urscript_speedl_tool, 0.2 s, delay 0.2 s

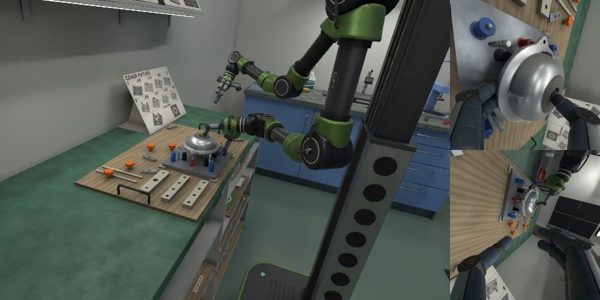R 8 341 1357, -27 43 -86, 23 -84 -49, 40, tips 0 -30 146, 12 28 147, -12 28 147. L -6 462 1045, -65 75 13, -72 -66 20, 51, tips 0 39 145, 12 -30 145, -12 -30 146. Base. Camera 560, 5 41 91, 99 -12 0

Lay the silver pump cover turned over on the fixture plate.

speedl(in_tool([0.000, 0.000, 0.000, 0.00, 0.00, 0.00]), a=5) # right
rq_move(173) # right
set_thumb([0.000, 0.000, 0.000]) # right
set_index([0.000, 0.000, 0.000]) # right
set_middle([0.000, 0.000, 0.000]) # right
speedl(in_tool([0.001, -0.015, 0.023, 0.00, 0.00, 0.00]), a=5) # left
rq_move(182) # left
set_thumb([0.000, 0.000, 0.000]) # left
set_index([0.000, 0.000, 0.000]) # left
set_middle([0.000, 0.000, 0.000]) # left
set_base([0.000, 0.000, 0.00])
